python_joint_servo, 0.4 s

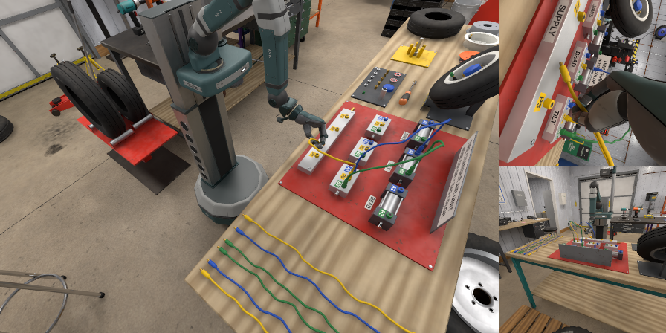R joints -3 48 129 -61 -67, 594 6 945, 65 -52 -55, 63 78 2, 0, tips 17 45 123, 23 54 125, 6 44 123. Torso joints 738. Base. Camera 806 -578 1570, -45 44 -78, 77 63 -8
arm.servo_j([-0.059, 0.831, 2.249, -1.063, -1.175])
arm.gripper.move(0.000)
arm.move_thumb(0.017, 0.045, 0.123)
arm.move_index(0.023, 0.054, 0.125)
arm.move_middle(0.006, 0.044, 0.123)
torso.move(0.738)
base.move(0.000, 0.000, 0.000)

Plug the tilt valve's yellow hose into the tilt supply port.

arm.servo_j([-0.060, 0.832, 2.248, -1.062, -1.175])
arm.move_thumb(0.016, 0.049, 0.121)
arm.move_index(0.023, 0.051, 0.124)
arm.move_middle(0.006, 0.043, 0.123)
